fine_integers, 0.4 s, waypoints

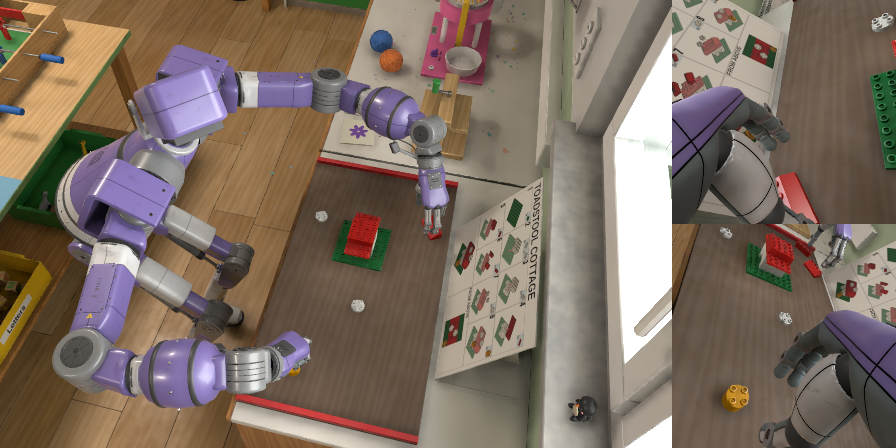R 460 -363 130, 0 0 -100, 43 90 0, 44, tips 15 17 124, 24 76 125, 6 76 125, -10 40 66. L 675 121 76, 0 0 -100, -44 90 0, 76, tips 15 -1 124, 24 -92 125, 7 -93 126, -10 -40 66. Base. Camera 664 -801 1290, -13 56 -81, 97 24 0
45959,-36262,12990,-6871,-30647,-5,4419,1486,1702,12420,2370,7621,12548,619,7622,12526,-1012,4003,6598,67460,12090,7589,7052,-30579,13,7615,1513,-106,12409,2422,-9189,12521,670,-9254,12550,-981,-4046,6577,0,0,0

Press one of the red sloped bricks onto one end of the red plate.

45956,-36262,12975,-6868,-30642,-13,4427,1500,1679,12420,2376,7640,12550,616,7641,12531,-1013,3958,6611,69521,13482,5692,8336,-30284,-18,7588,1524,-85,12443,2415,-9195,12512,669,-9247,12556,-983,-4045,6588,1,7,-1
